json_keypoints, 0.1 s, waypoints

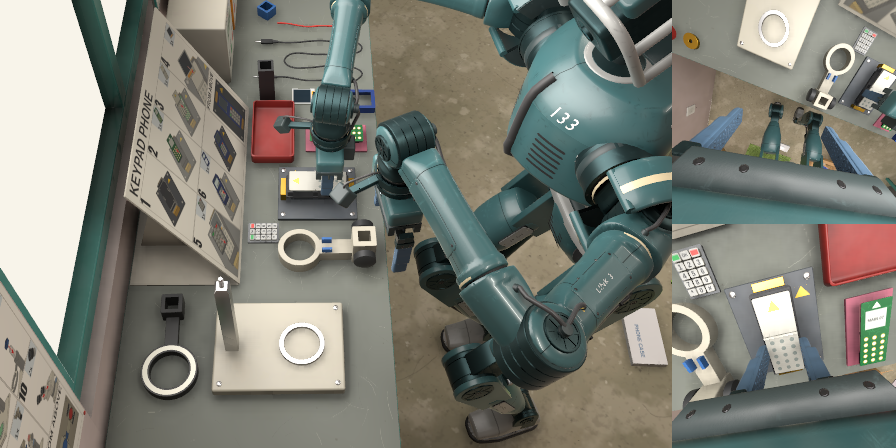R 440 -114 52, 2 -5 -100, -16 -99 5, 43. L 393 140 237, 0 0 -100, 0 -100 0, 110. Base. Camera 619 741 1177, -13 -55 -82, -98 18 3
{"right": {"points": [437.7, -107.7, 171.7, 444.8, -83.1, 50.3, 435.0, -145.0, 53.4]}, "left": {"points": [392.7, 140.0, 357.3, 392.8, 75.0, 237.3, 392.6, 205.0, 237.3]}, "base": [0.0, 0.0, 0.000]}

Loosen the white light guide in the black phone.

{"right": {"points": [438.6, -111.1, 167.8, 444.5, -85.7, 47.2, 435.4, -143.1, 48.6]}, "left": {"points": [392.5, 140.2, 357.4, 392.7, 75.1, 237.4, 392.5, 205.1, 237.4]}, "base": [0.4, 0.4, 0.000]}
